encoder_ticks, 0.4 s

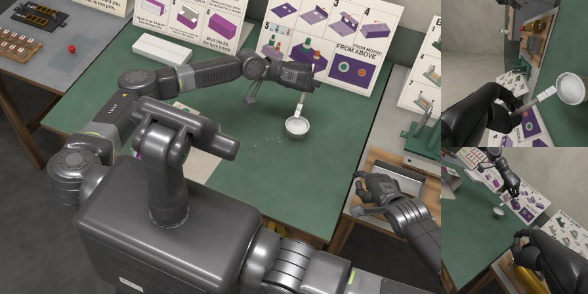R joints 6 98 -27 126 65 -19 26, 389 -319 938, 16 15 -98, 89 40 21, 0, tips 32 78 95, 29 110 121, 5 40 64, -10 38 59, -22 37 54. L joints 76 13 -79 59 96 -26 -79, 677 -67 968, 72 -20 -67, 11 98 -17, 8, tips 15 -35 124, 24 -58 125, 7 -58 124, -10 -42 56, -22 -42 51. Torso joints 311. Base. Camera -314 -233 1976, 54 24 -81, 42 -91 1
2115,3158,1739,3486,2791,1831,2349,0,32,78,95,29,110,121,5,40,64,-10,38,59,-22,37,54,2914,2195,1144,2723,3141,1756,1154,8,15,-35,124,24,-58,125,7,-58,124,-10,-42,56,-22,-42,51,311,0,0,2048

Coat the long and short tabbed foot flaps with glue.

2115,3159,1739,3486,2792,1831,2349,0,33,78,95,29,110,121,5,40,64,-10,38,59,-22,37,54,2977,2216,1020,2771,2857,1803,1700,0,16,-45,121,23,-52,123,6,-53,122,-11,-42,57,-21,-41,51,310,0,0,2048
